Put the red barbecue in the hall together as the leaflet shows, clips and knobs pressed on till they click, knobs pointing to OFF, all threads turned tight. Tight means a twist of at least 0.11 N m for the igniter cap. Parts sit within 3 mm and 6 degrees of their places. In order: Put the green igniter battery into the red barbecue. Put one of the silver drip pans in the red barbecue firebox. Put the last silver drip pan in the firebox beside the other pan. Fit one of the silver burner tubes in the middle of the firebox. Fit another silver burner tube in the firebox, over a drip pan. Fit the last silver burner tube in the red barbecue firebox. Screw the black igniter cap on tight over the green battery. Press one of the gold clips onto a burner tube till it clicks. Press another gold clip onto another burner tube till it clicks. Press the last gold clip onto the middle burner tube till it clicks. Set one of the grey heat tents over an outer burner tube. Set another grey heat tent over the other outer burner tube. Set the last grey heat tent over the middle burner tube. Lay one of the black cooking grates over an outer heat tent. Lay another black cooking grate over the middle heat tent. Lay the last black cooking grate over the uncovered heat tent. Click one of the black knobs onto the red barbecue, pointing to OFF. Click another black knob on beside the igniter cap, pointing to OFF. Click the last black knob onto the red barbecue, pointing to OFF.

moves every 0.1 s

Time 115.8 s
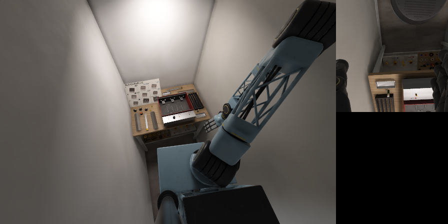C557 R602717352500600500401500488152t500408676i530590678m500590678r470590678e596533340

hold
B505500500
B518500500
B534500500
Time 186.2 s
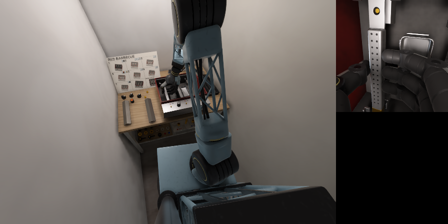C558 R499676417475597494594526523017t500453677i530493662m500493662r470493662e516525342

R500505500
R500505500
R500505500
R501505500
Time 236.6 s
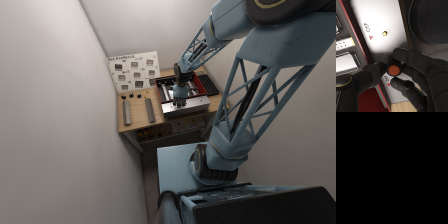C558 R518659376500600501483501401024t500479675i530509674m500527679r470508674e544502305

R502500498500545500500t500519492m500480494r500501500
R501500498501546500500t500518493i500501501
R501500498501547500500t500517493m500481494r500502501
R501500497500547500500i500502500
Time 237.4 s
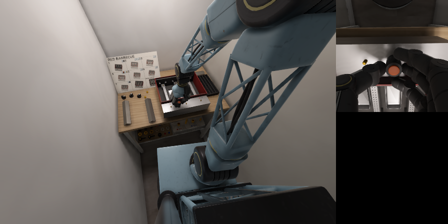C558 R519659375500600501400500491024t500479675i530511674m500527679r470511674e539502303

R499500497500546500500t500518493i500499500m500481494
R499500497500547500500t500519492i500498500m500480494r500498500
R498500497500547500500
R498500497500546500500
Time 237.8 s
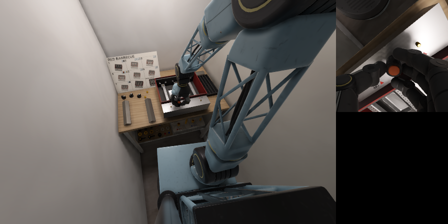C558 R519659374500600501416499554024t500479675i530509674m500527679r470509674e537501302

R497500498500546500500t500518493
R497500498500546500500t500517493i500501500r500501500
R497500499500546500500m500481494
R497500499500546501500t500516494
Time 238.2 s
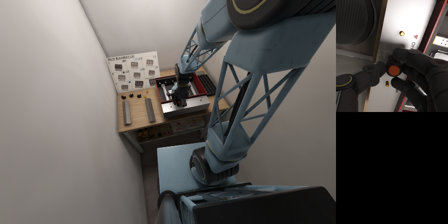C557 R518660374500600501465499594024t500479675i530510674m500527679r470510674e535501301

R497500499500547501500
R497500500500547500500
R497500500499546500500
R497500501500546501500
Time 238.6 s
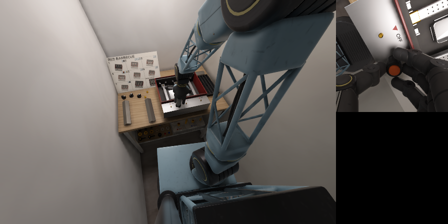C557 R518660374500600501530499595024t500479675i530510674m500527679r470510674e533501301

R497500501500546501500
R497500501500547500500
R498500502500547500500
R498500502500546501500
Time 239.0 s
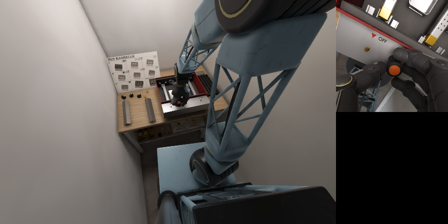C557 R517660374500600501582499557024t500479675i530510674m500527679r470510674e530501301

R499500502500546501500
R499500502500546500500t500514495i500501501m500480494r500501501
R499500502500546500500
R500500502500547501500
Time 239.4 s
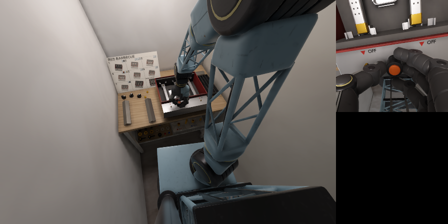C557 R517660374500600501600500495025t500479675i530511675m500527679r470511675e527502300

R501500502500547501500t500513495
R501500502500547500500t500512495i500501500m500481494r500501500e488501498
R501500502500547500500
R501500501501548500500
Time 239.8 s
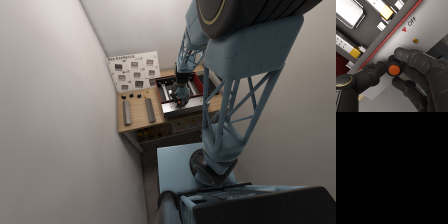C557 R517660375500600501575501434025t500479675i530512675m500527679r470512675e523502300

R502500501501547500500
R502500500500542501500t500513495
R501500500500534501500t500514495i500499500m500481494r500499500
R501500500500521500500t500515494m500480494
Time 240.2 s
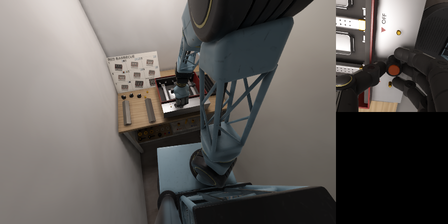C558 R517660375499600501528501404025t500479676i530512675m500527679r470511675e520503299

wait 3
Rt500508497m500489497
Rt500501500m500499500
Rt500499500i500501500m500501500r500501500
hold
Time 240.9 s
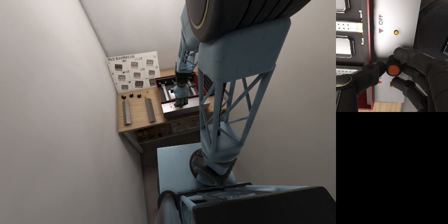C557 R517660375500600501526501403028t500477676i530511675m500528679r470511675e519503299

Rt500500499i500502500m500501500r500502500
Rt500499500i500502500m500501500r500502500
Rt500496499i500505500m500505499r500505500
Rt500492500i500512502m500506500r500513502
Rt500492500i500513502m500503499r500513502
